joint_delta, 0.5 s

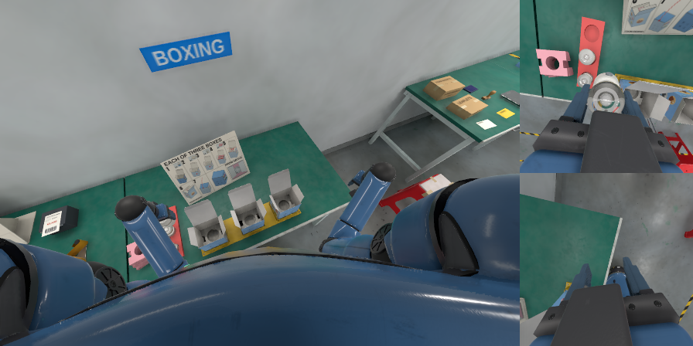R joints 43 3 110 0 -98 7, 383 -503 257, 18 -17 -97, -77 -64 -3, 60. L joints 29 -12 131 0 -111 -14, 332 353 286, 13 7 -99, 26 -96 -3, 59. Torso joints 831. Base. Camera 95 -10 991, 50 -6 -86, -12 -99 0

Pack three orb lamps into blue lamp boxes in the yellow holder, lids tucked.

R502499502501499499500 L503499504501498498494 B499465542
